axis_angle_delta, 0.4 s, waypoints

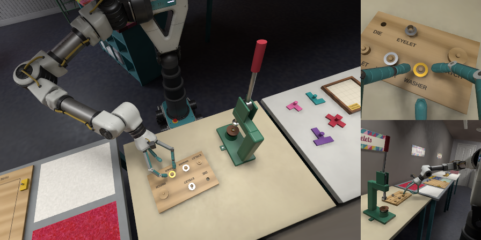R 598 -182 52, 55 28 -79, 5 -95 -30, 33, tips 0 -27 200, 23 14 199, -14 8 146. Camera 828 -137 765, -53 9 -84, 30 95 -8

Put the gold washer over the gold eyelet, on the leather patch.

position: 0.8 0.5 -3.0; gripper: 3.3; thumb: 0.0 0.0 0.0; index: 0.0 0.0 0.0; middle: 0.0 0.0 -0.1
